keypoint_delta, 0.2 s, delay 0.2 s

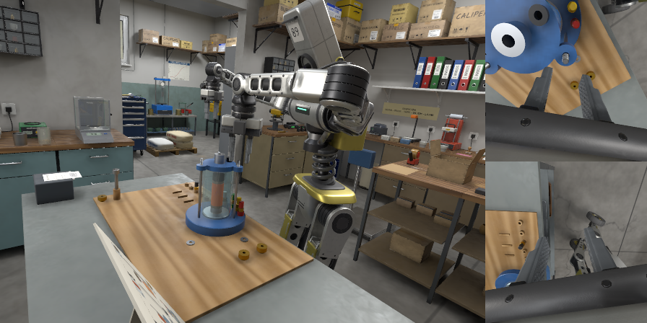R -134 151 1314, 0 100 0, 59 0 80, 47. L 8 206 794, 0 100 0, 98 0 -20, 36. Base. Camera 1301, 2 26 96, 100 -9 0

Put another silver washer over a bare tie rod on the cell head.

R500500500 L528570456502500516499500485 B500500500
